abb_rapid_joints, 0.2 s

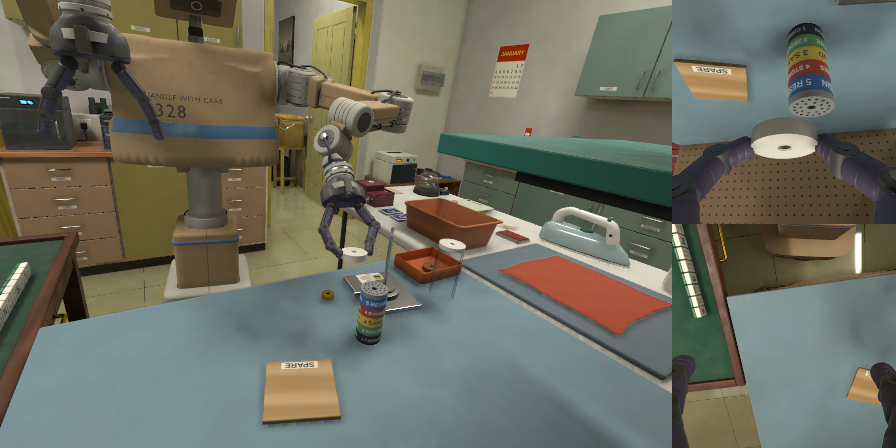R joints 135 -3 -126 68 -75 54 64, 436 -121 353, 0 0 -100, 0 100 0, 126, tips 0 -74 146, 0 74 147. L joints 79 47 -87 109 -57 -47 46, 535 273 166, 71 -1 -70, 0 100 -2, 42, tips 0 30 146, 0 -29 146. Torso joints 557. Base. Camera 1049 40 425, -88 33 -35, 32 94 8
T_ROB_R: MoveAbsJ [134.5,-2.8,-125.6,68.0,-74.6,53.9,63.9], vmax, fine, tool0;
T_ROB_R: g_MoveTo 126.1;
T_ROB_R: Set_thumb [0.0,-74.4,146.1];
T_ROB_R: Set_index [0.0,73.6,146.7];
T_ROB_L: MoveAbsJ [78.8,46.8,-86.6,109.0,-57.1,-46.6,46.5], vmax, fine, tool0;
T_ROB_L: g_MoveTo 42.4;
T_ROB_L: Set_thumb [0.0,30.3,145.6];
T_ROB_L: Set_index [0.0,-28.7,146.1];
Set_torso [556.7];
Set_base [0.0,0.0,0.0];

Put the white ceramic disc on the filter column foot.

T_ROB_L: MoveAbsJ [82.4,51.8,-84.0,114.8,-70.2,-43.2,58.5], vmax, fine, tool0;
T_ROB_L: g_MoveTo 28.0;
T_ROB_L: Set_thumb [0.0,12.9,140.8];
T_ROB_L: Set_index [0.0,-4.7,138.2];
Set_base [0.0,-0.1,0.0];
